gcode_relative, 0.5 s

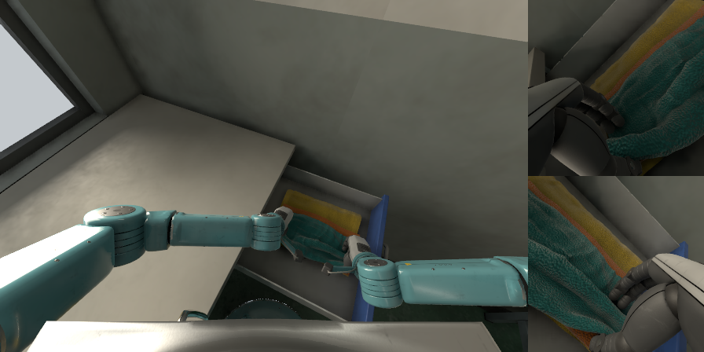R 303 -238 677, -7 4 -100, 91 -42 -8, 48, tips 15 15 124, 21 79 125, 4 78 125. L 387 -53 676, -7 4 -100, -91 41 8, 45, tips 15 -16 124, 21 -75 126, 4 -77 125. Base. Head 0 55. Camera 159 0 1305, 57 0 -82, 0 -100 0

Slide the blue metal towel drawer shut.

T1 G91 G1 X-9.2 Y4.2 Z2.3 A0.9 B1.5 C0.0 S47.8
T1 M100 (thumb) 0.5 1.3 -0.2
T1 M100 (index) 0.0 -1.5 0.1
T2 G91 G1 X-9.4 Y4.5 Z2.4 A0.6 B1.6 C0.0 S47.9
T2 M100 (thumb) 0.2 -1.0 0.1
T2 M100 (index) 0.1 -1.6 -0.4
